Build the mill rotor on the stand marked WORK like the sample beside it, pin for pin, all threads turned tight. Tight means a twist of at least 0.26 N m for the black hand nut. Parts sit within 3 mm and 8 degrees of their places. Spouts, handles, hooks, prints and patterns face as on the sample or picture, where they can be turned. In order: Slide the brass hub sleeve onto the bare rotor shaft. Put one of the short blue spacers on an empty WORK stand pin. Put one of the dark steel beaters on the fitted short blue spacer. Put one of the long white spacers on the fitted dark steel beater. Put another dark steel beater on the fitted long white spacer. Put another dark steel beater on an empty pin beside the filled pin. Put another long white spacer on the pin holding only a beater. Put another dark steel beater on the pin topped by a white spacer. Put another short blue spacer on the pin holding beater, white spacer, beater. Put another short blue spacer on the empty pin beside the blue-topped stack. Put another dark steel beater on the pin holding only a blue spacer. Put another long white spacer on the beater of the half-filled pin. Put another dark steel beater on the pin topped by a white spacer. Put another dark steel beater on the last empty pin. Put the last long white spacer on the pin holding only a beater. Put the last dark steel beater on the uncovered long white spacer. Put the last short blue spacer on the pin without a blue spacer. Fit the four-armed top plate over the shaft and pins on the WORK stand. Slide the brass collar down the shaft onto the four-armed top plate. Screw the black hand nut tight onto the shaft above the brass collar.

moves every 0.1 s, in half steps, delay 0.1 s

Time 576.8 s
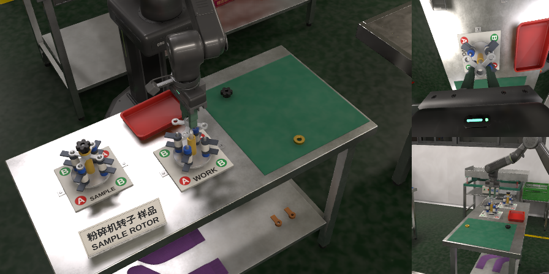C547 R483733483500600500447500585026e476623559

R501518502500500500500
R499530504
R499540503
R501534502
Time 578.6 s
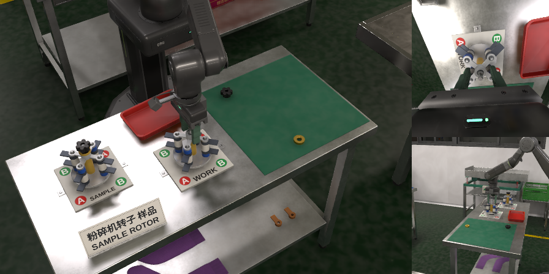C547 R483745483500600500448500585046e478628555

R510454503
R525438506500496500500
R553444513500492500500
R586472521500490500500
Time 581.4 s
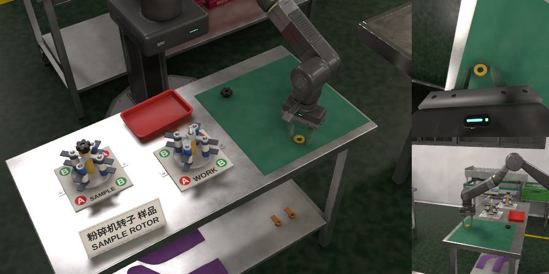C547 R559768499500600500416500554046e521653562

hold
hold
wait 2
R500498500500500500478
hold
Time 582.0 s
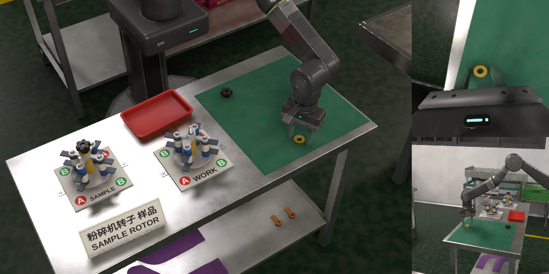C547 R559769499500600500416500554046e521654562

hold
R499498503
hold
hold
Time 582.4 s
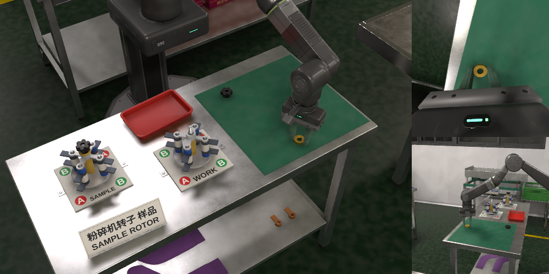C547 R559769499500600500416500554031e521654562

R498496501
R496480499500500500492
R487462498500498500500
R455444492500492500500
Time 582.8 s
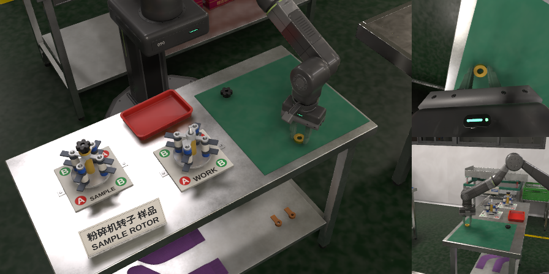C547 R558765499500600500415500553031e520651563

R425432486500488500500
R404432480500482500500
R395438479500478500500
R393444478502476499500
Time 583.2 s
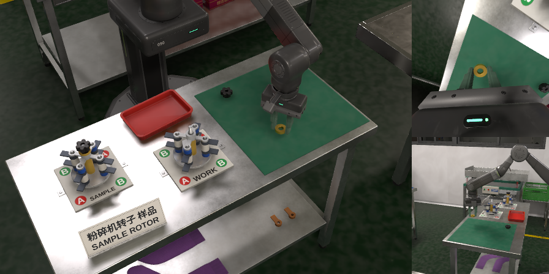C547 R539751495500600500409500542031e507637563

R391448479500474500500
R388452477500474500500
R388454477501474502500
R387458478501474502500
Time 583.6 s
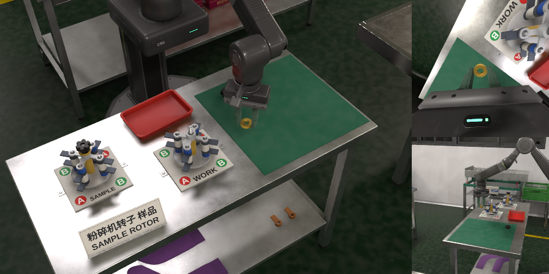C547 R514740489500600500403500523031e493628562

R387460478500474500500
R388466477500476500500
R397472478498478501500
R423486484498480501500
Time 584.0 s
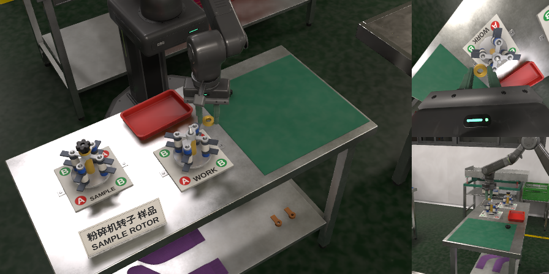C547 R489733484501600500400501504031e479623561

R452498491500484500500
R480504496
R494500502
hold
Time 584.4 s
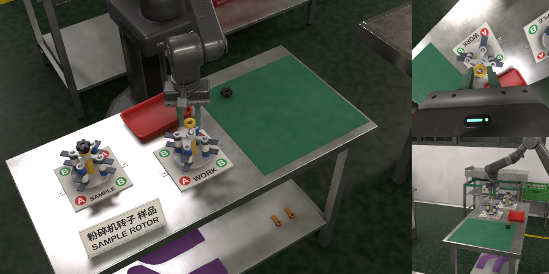C547 R483733483500600500400500497031e476623559

hold
R501506502
R500514500
R500518500
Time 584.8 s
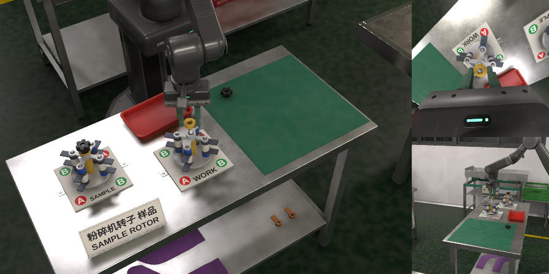C547 R483735483500600500400500497031e476624559

R501518502
R499522504
R499526503
R501520502
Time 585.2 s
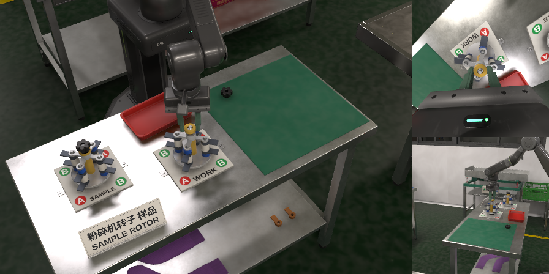C547 R483740483500600500400500497031e477626557

R501508502
hold
hold
hold
R501500502498500501521
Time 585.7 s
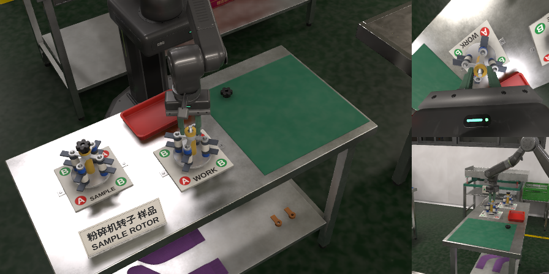C547 R483742483500600500400500497031e477627556

hold
hold
hold
hold
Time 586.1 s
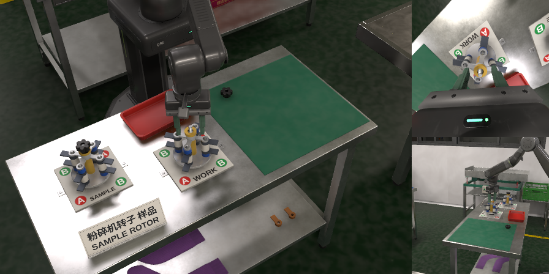C547 R483742483500600500400500497052e477627556

hold
R499490503
R499474503
R507468519500502500500
R518472547500506500500
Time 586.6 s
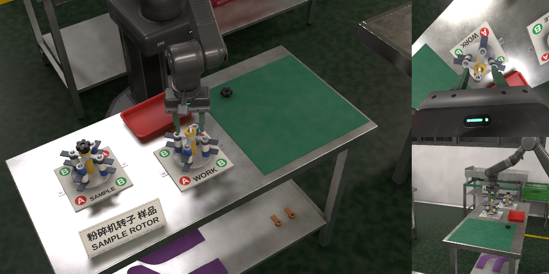C547 R484737486500600500400500498052e477624559

R528486575500512500500
R535504596500516500500
R539520605501518502500
R541528606501522502500
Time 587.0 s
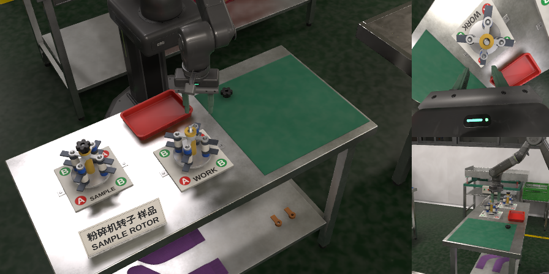C547 R492739506500600500401500511052e480616570

R540532605500524500500
R538534603500524500500
R536538604502524499500
R537542601502524499500
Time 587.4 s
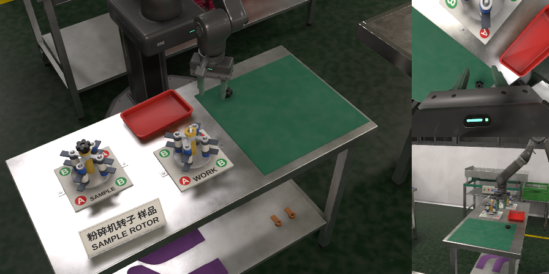C547 R500746527500600500404500527052e487612578

R535544596500522500500
R534546592500520500500
R526542574499518498500
R516534545499516498500
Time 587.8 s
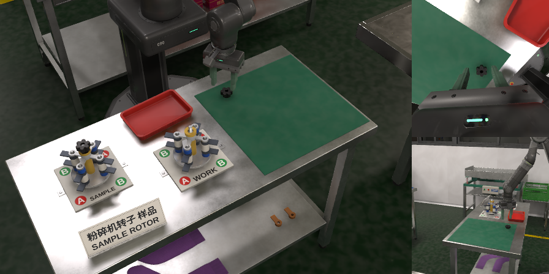C547 R507757546500600499409500542052e497614583

R506522523502510499500
R501508510
hold
hold
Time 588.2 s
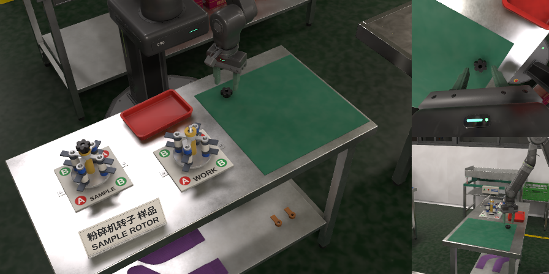C547 R508760549500600500411500546052e499615583

R498512501
R498524501
R500532500
R500534500
R499526503
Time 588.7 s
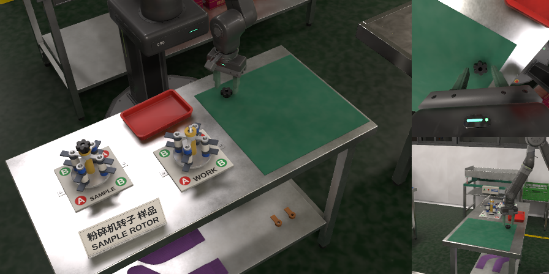C547 R508766549500600500411500546052e503620578

R499514503
R498506501
hold
hold
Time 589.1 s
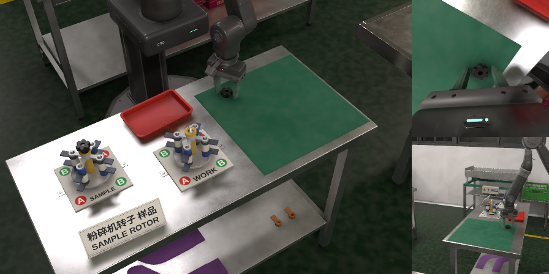C547 R508769549500600500411500546052e504622577

hold
R501498502500500500460
R501498502500500500460
R498500501500500500460
R498500501
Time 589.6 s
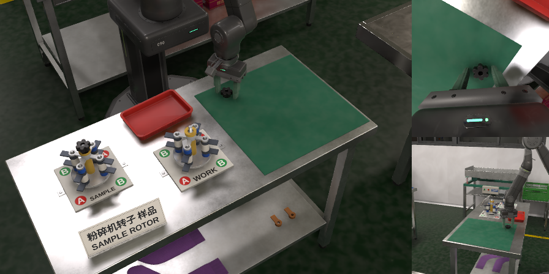C547 R508769549500600500411500546052e504622577

hold
R499498503500500500463
hold
hold
R499490498
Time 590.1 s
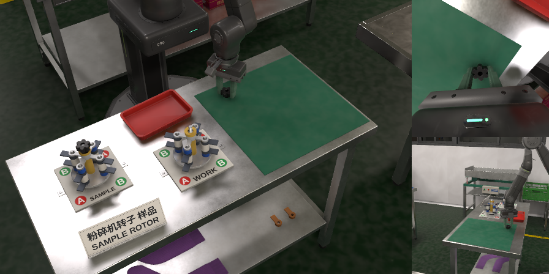C547 R508769549500600500411500546034e504622577

R499474496
R492456482497496499500
R480440454500490500500
R473434429500486500500
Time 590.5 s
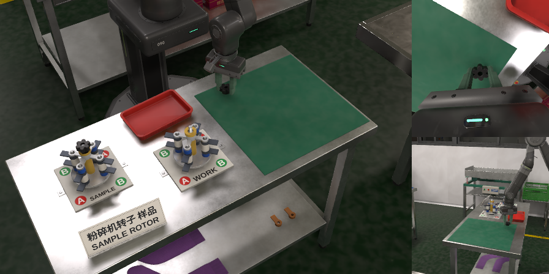C547 R505758541500600500409500542034e497616579

R469436416500484500500
R465440411500480500500
R463446405500478500500
R462450403498476501500
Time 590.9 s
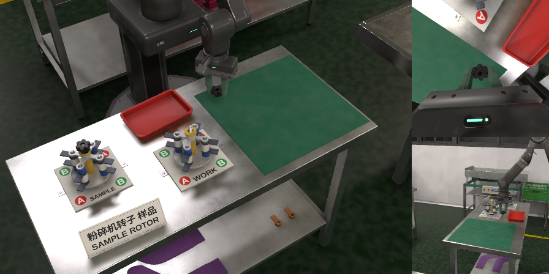C547 R498745521500600500404500527034e486613576

R462452403498474501500
R462456403500476500500
R462460403500476500500
R462462403498478501500
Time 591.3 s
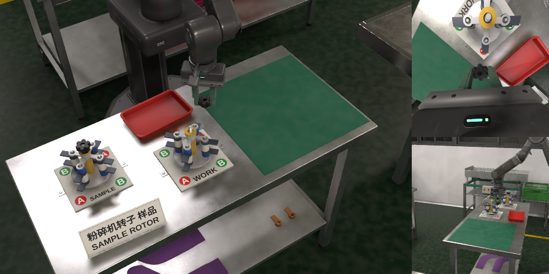C547 R490737501500600501401500510034e480616569

R463468405498480501500
R469480422500482500500
R480494448500484500500
R491502474497490499500
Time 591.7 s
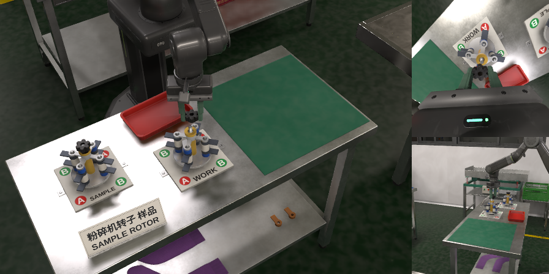C547 R483732484500600501400500496034e476623560

hold
hold
hold
R501498502
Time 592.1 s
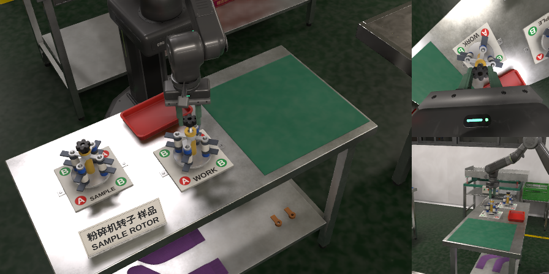C547 R483733483500600500400500494034e476623560

R499502503
R499510503
R500514500
R501514502
R501512502
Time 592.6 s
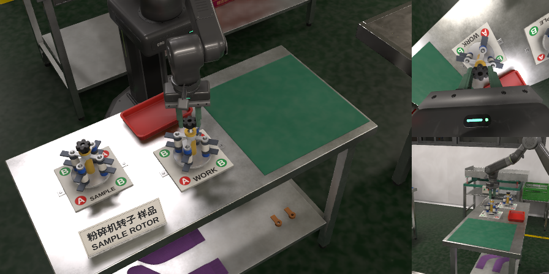C547 R483735482500600500400500494034e476624559

R501512502
R499510503501526502500
R500502500500574500500
R500500500500606500500
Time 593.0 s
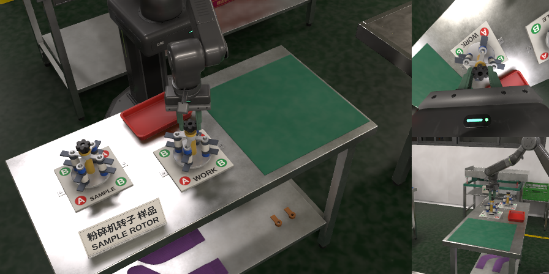C547 R483738483500600500402500521034e477625558

R500500500500616500500
R500500500500618500500
R498500501501618502500
R500500500501616502500
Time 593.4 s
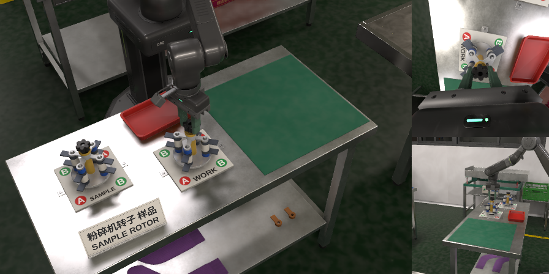C547 R483738483500600500445500583034e477625558

R500500500501616502500
R500500500501618502500
R500500500501618502500
R500500500501618502500
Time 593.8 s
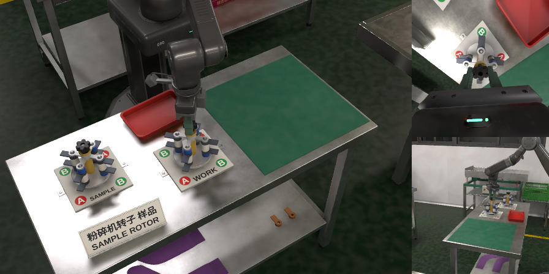C547 R483738483500600500530500595034e477625558

R500500500501618502500
R500500500500618500500
R500500500502618499500
R500500500502618499500
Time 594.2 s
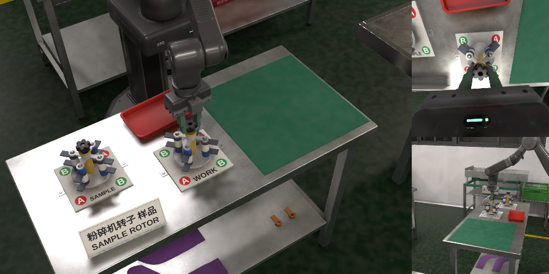C547 R483738483500600500593500536034e477625558

R500500500502618499500
R500500500502618499500
R500500500500618500500
R500500500500618500500
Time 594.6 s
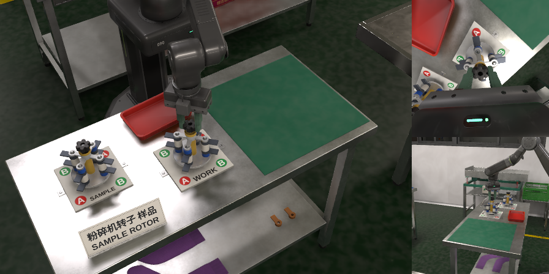C547 R483738483500600500586500449034e477625558

R500500500502618499500
R500500500502618499500
R500500500500618500500
R500500500500616500500
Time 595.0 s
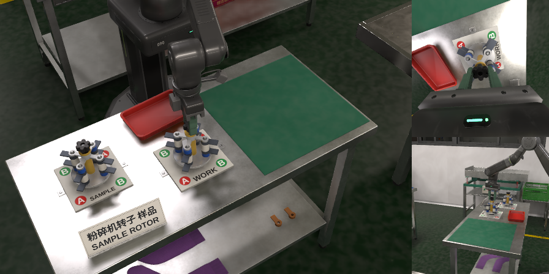C547 R483738483500600500514500401034e477625558

R500500500500616500500
R500500500500618500500
R500500500500618500500
R500500500500592500500
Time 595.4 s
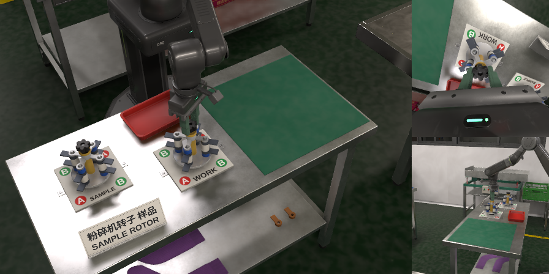C547 R483738483500600500432500427034e477625558

R500500500500544500500
hold
hold
R501498502
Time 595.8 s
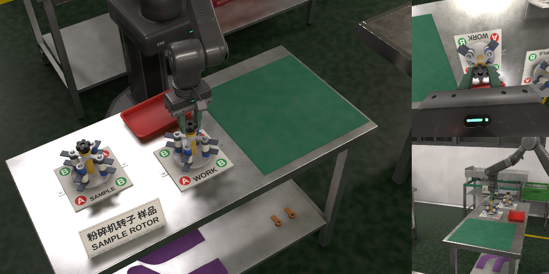C547 R483738483500600500413500451034e477625558

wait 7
R501498502500500500514
hold
hold
hold
hold
hold
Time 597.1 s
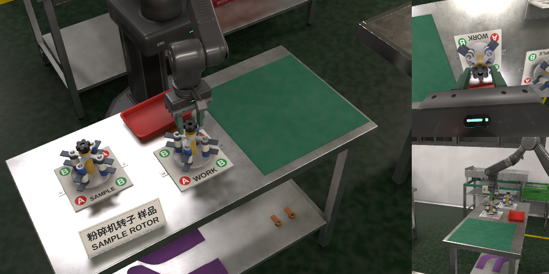C547 R483738483500600500413500451048e477625558

hold
R499498503500470500500
R499498503500422500500
R499500503500394500500
